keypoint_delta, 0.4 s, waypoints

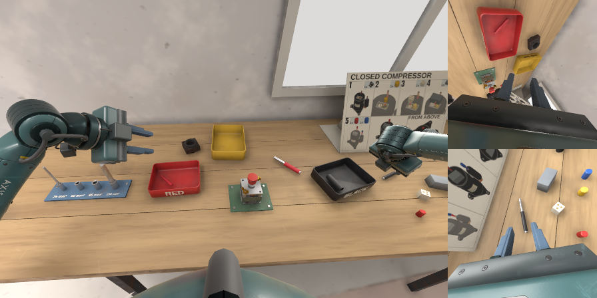R 542 452 417, 60 75 29, 42 2 -91, 36. L -194 311 368, 46 68 58, -10 -61 79, 34. Base. Head 0 42. Camera 524, 0 67 74, 100 0 0

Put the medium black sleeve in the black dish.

R539555516501500499500500499 L500500500 B500500500
